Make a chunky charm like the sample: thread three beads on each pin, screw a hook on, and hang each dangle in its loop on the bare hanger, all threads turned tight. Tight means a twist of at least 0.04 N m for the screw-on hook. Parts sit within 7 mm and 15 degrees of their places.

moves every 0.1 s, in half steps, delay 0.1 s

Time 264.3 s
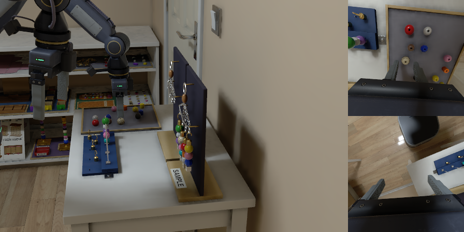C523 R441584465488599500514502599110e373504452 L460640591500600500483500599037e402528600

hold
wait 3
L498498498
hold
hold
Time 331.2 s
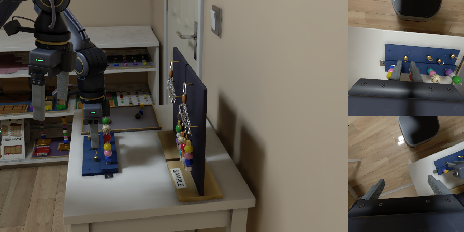C523 R441584464488599500514502599110e373504452 L450635525500600500483500599021e403526563

hold
hold
hold
L498508500
L498518500
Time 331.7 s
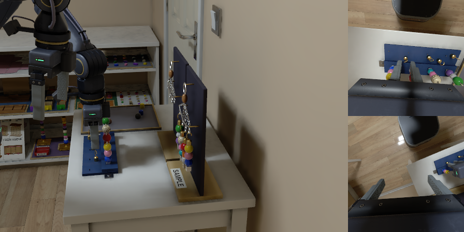C523 R441584464488599500514502599110e373504452 L450636525500600500483500599021e404527563

L498532502
L500538502
L498534500
L498522500
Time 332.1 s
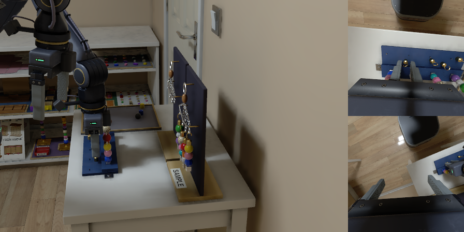C523 R441584464488599500514502599110e373504452 L450643525500600500483500599021e406530561

L498512502
hold
hold
L498496500498500498479
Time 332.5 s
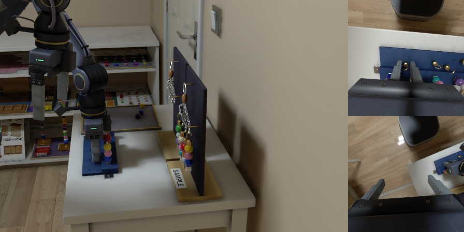C523 R441584464488599500514502599110e373504452 L450646525500600500483500599021e407532561

hold
L498498502500500500500
hold
hold
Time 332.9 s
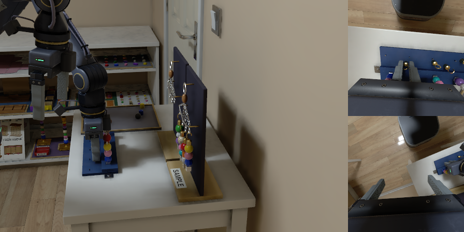C523 R441584464488599500514502599110e373504452 L450645525500600500483500599012e407532561

hold
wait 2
L498488500
L498474500
L498448500
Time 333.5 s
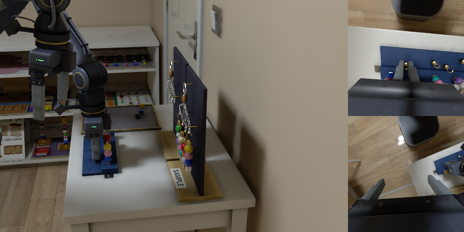C523 R441584464488599500514502599110e373504452 L451644525500600500483500599011e407531561

L498430502500498500500
L500424500500494500500
L502434498500484500500
L511450491500462500500
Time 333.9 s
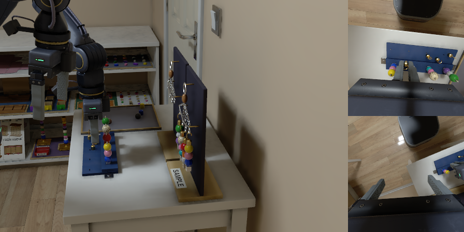C523 R441584464488599500514502599110e373504452 L451630525500600500480500598011e402525564

L517466485500440500500
L523478481500420500500
L527484478500408500500
L525490477500408498500
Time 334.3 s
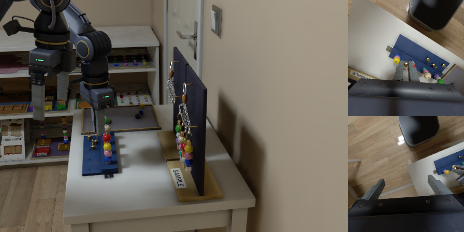C523 R441584464488599500514502599110e373504452 L455623522500600500437500577011e399523559

L521494481500420498500
L515496487500442498500e505514480
L510498493498464500500e506510492
L504500500498484500500e504506496
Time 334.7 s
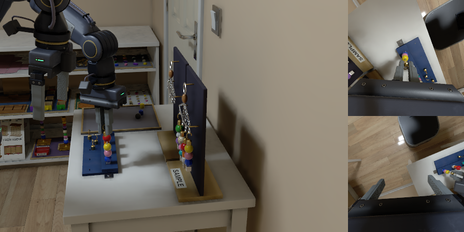C523 R441584464488599500514502599110e373504452 L459622518500600500407500536011e399526552

hold
hold
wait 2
L498502502
L498506502
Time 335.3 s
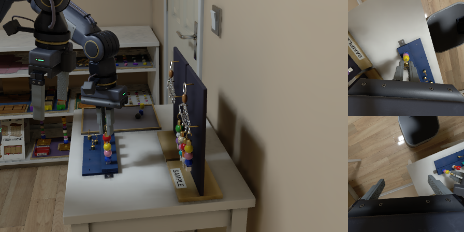C523 R441584464488599500514502599110e373504452 L460623517500600500405500532011e399527551

L498508502
L498508502
L496508502
L496510502
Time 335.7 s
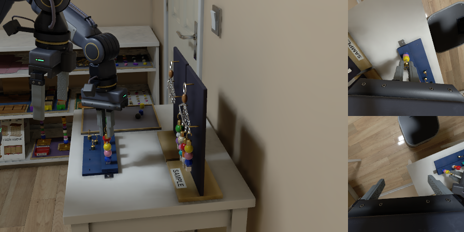C523 R441584464488599500514502599110e373504452 L460624517500600500405500532011e400527551

L498510500
L498508502
L498508502
L498508502
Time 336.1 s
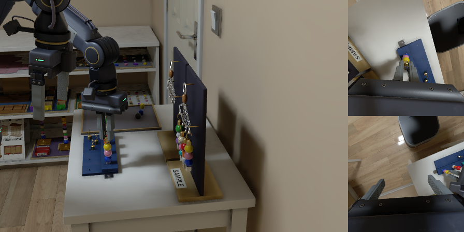C523 R441584464488599500514502599110e373504452 L460627517500600500405500532011e400528551

hold
hold
L498500502500522500500
L498500502500548500500
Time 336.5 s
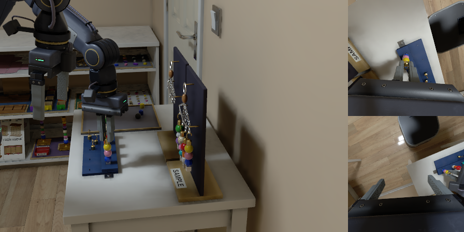C523 R441584464488599500514502599110e373504452 L460628517500600500405500532011e401529550

L498500502500576500500
L498500502500596500500
L498500502500608500500
L498500502500612500500
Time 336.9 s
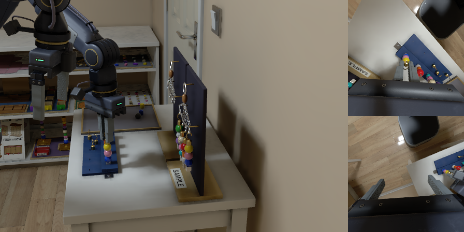C523 R441584464488599500514502599110e373504452 L460628517500600500433500574011e403529554

L496500502500610500500
L498500502500608500500
L498500502500608500500
L498500502500608502500
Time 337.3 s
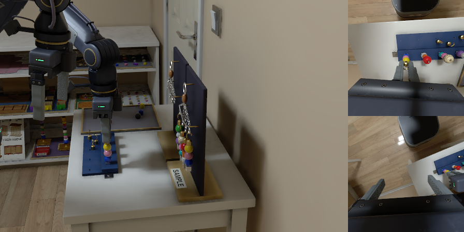C523 R441584464488599500514502599110e373504452 L460628517500600500507500600011e406531561

L498500502500608500500
L496502502500610500500
L496502502500610500500
L498502502500608500500
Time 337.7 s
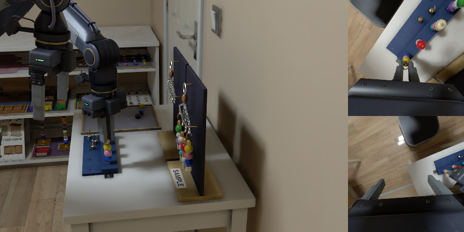C523 R441584464488599500514502599110e373504452 L460628517500600499577500564011e409534566

L498502502500608500500
L498502502502608500500e519524523
L498502504502606500500
L498502504500610500500
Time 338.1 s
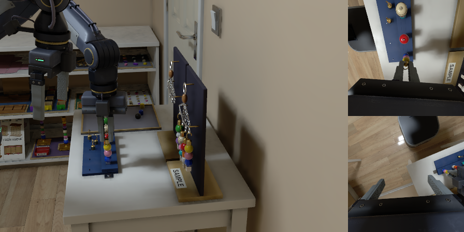C523 R441584464488599500514502599110e373504452 L460628517500600500600500490011e413537571

L498502504500608500500
L498502504500610500500
L498502502502606500500
L498502502502604500500
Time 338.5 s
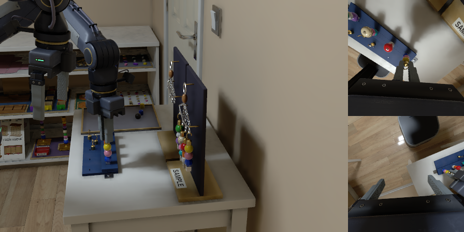C523 R441584464488599500514502599110e373504452 L460628517500600500561500421011e415541576

L498502504500586500500
L500502504500564500510
L498502502500534500500
hold
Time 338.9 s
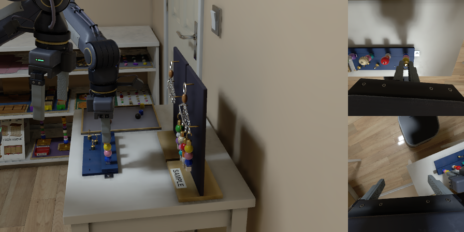C523 R441584464488599500514502599110e373504452 L460628517500600500503500400011e417544578

L498500502
L498498502500496498500
L498496502500478498500
L498498502500454500500
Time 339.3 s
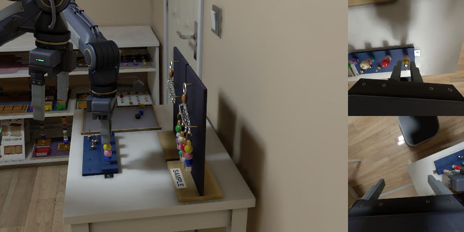C523 R441584464488599500514502599110e373504452 L460628518500600500499500400021e417544578

L498498500500424500500
L498498500500402500500e495490488
L498498502500392500500
L498498504500392500500
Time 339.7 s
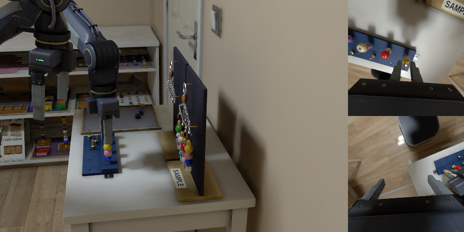C523 R441584464488599500514502599110e373504452 L460628517500600500548500412021e416542576

L498498500500394500500
L498498500500390500500
L498498502500392500500
L498498502500392500500
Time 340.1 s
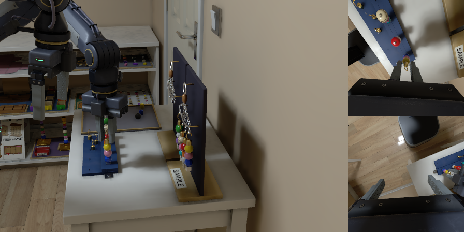C523 R441584464488599500514502599110e373504452 L460628517499600500597501474021e414538572

L498498502500392500500
L498498502502390500500
L498498502502392500500
L498498500500390498500
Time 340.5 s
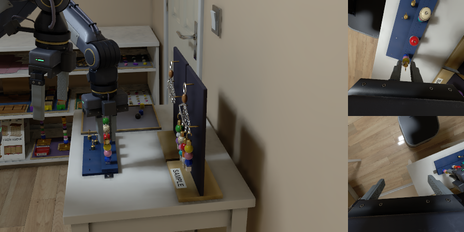C523 R441584464488599500514502599110e373504452 L460628518499600500586501551021e410535567

L498498500500392498500
L498498502500392500500e489492479
L498498502500390500500
L498498502500388500500
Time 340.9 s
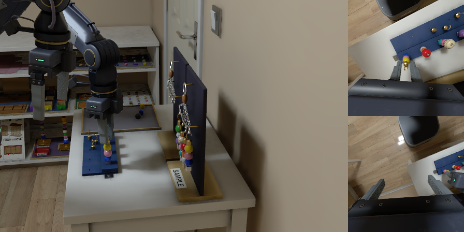C523 R441584464488599500514502599110e373504452 L460628517500600500523500597021e407532562

L498498502500392500500
L498498502500390498500
L498498502500392498500
L498498502500390500500
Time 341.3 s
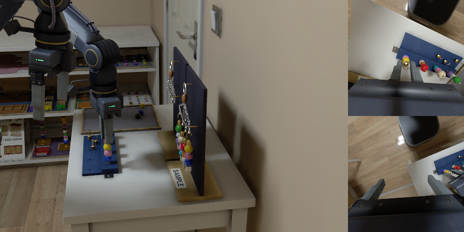C523 R441584464488599500514502599110e373504452 L460628517500600500445500584021e404530556

L498498502500388500500
L498498502500392500500
L496498502500390498500
L498498502500394498500
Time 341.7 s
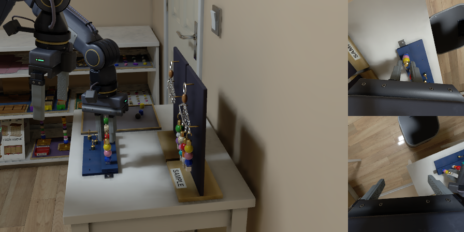C523 R441584464488599500514502599110e373504452 L460628517500600500402500519021e400529549

L498498500500414500500
L498500502500438500500
L498498502500466500500
hold
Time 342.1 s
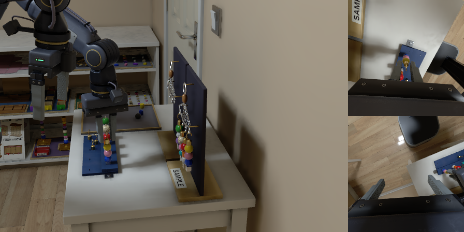C523 R441584464488599500514502599110e373504452 L460628518500600500410500456021e397529543

L498498502
L498500502500502500479
hold
hold
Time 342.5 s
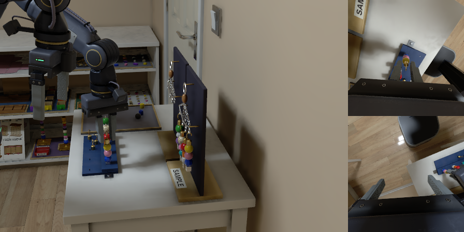C523 R441584464488599500514502599110e373504452 L460628517500600500413500452021e397529543

hold
hold
hold
L498498502
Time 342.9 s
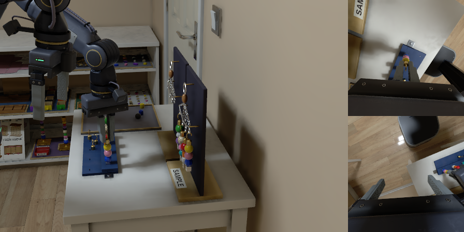C523 R441584464488599500514502599110e373504452 L460628517500600500412500452011e397529543

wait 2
L498498502500522500500
L498498502500548500500
L498498502500576500500
L498498502500598500500
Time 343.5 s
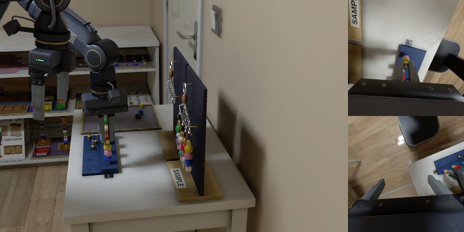C523 R441584464488599500514502599110e373504452 L460628517500600500404500473011e398529544

L498498502498608500500
L498498502498608500500
L498498502500610500500e520506537
L498498500500608500500
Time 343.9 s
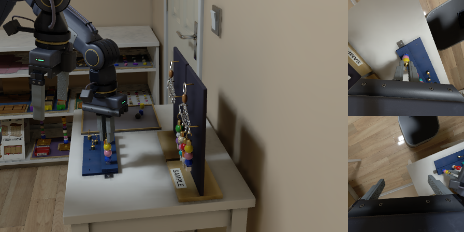C523 R441584464488599500514502599110e373504452 L460628517500600500413501550011e401529551

L498498502500608500500
L496498502500608500500
L496498502500610500500
L498498502500610502500
